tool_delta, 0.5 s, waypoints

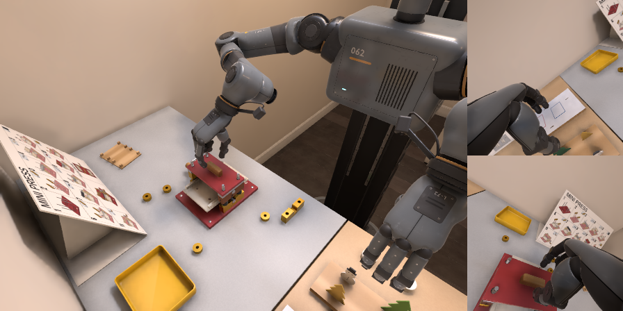R -75 515 550, -1 100 0, -88 -1 -47, 24, tips 17 19 123, 26 74 125, 6 44 75, -13 40 67. L 225 410 218, -1 100 0, 71 0 71, 58, tips 17 -10 124, 27 -84 125, 6 -84 124, -16 -85 121. Base. Camera 666, -2 68 73, 100 3 0

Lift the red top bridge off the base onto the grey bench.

R500499527500500500491t500505500i499492500m500500499r500500500 L500500500500500500501t500500500i500500500m500501500r500500500 B500500500
